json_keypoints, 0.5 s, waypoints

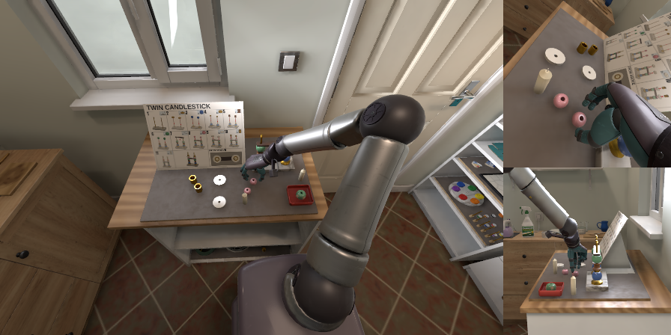R 510 104 54, -1 0 -100, 28 96 0, 44, tips 15 17 124, 24 76 125, 6 76 126, -10 40 66, -22 39 59. Base. Head -4 52. Camera 18 148 753, 62 -4 -78, -7 -100 0
{"arm": {"points": [510.4, 104.0, 174.4, 500.5, 73.2, 54.5, 518.7, 134.5, 54.3], "thumb": [14.8, 17.2, 124.2], "index": [23.6, 75.9, 125.3], "middle": [6.5, 76.5, 125.6], "ring": [-10.2, 40.0, 66.0], "little": [-21.6, 38.8, 59.2]}, "base": [0.0, 0.0, 0.000], "head": [-0.071, 0.901]}

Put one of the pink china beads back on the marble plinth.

{"arm": {"points": [512.4, 103.7, 151.7, 505.4, 82.4, 31.8, 517.9, 124.6, 31.6], "thumb": [14.8, 29.2, 124.2], "index": [23.6, 63.9, 125.3], "middle": [6.5, 63.5, 125.6], "ring": [-10.3, 39.9, 66.0], "little": [-21.3, 38.9, 59.3]}, "base": [-0.1, 0.1, 0.000]}
